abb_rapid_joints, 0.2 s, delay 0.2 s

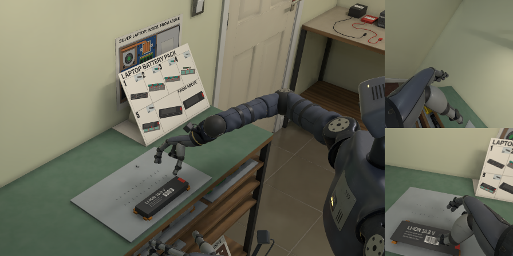R joints 61 69 -66 110 42 -63 104, 593 -334 103, 33 38 -86, 71 -70 -4, 70, tips 15 4 124, 24 90 125, 6 90 125, -10 40 66, -21 39 60. L joints 20 17 9 133 36 -63 70, 549 204 315, 59 -79 -17, -80 -55 -23, 96, tips 15 12 123, 21 -106 124, 4 -106 125, -13 -107 122, -28 -104 102. Torso joints 630. Camera 554 958 1113, -2 -83 -55, -100 -1 7
T_ROB_R: MoveAbsJ [61.0,68.7,-66.4,110.4,42.5,-63.0,104.3], vmax, fine, tool0;
T_ROB_R: g_MoveTo 70.3;
T_ROB_R: Set_thumb [15.1,4.4,124.3];
T_ROB_R: Set_index [24.1,89.7,125.2];
T_ROB_R: Set_middle [6.4,89.8,125.1];
T_ROB_R: Set_ring [-9.7,39.7,65.8];
T_ROB_R: Set_little [-21.2,39.4,59.7];
T_ROB_L: MoveAbsJ [20.2,16.6,9.4,132.8,35.6,-63.3,70.1], vmax, fine, tool0;
T_ROB_L: g_MoveTo 96.0;
T_ROB_L: Set_thumb [15.0,12.0,123.1];
T_ROB_L: Set_index [21.1,-105.6,124.2];
T_ROB_L: Set_middle [4.0,-106.2,125.3];
T_ROB_L: Set_ring [-12.6,-106.9,121.5];
T_ROB_L: Set_little [-28.2,-104.4,102.2];
Set_torso [629.9];

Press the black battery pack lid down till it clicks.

T_ROB_R: MoveAbsJ [53.3,77.3,-63.4,111.1,34.9,-44.9,118.1], vmax, fine, tool0;
T_ROB_R: g_MoveTo 70.2;
T_ROB_R: Set_thumb [15.0,4.5,124.4];
T_ROB_R: Set_index [24.1,89.5,125.2];
T_ROB_R: Set_middle [6.2,90.1,125.5];
T_ROB_R: Set_ring [-9.7,39.7,65.9];
T_ROB_R: Set_little [-20.9,39.3,58.9];
T_ROB_L: MoveAbsJ [20.1,16.6,9.4,132.8,35.5,-63.3,70.1], vmax, fine, tool0;
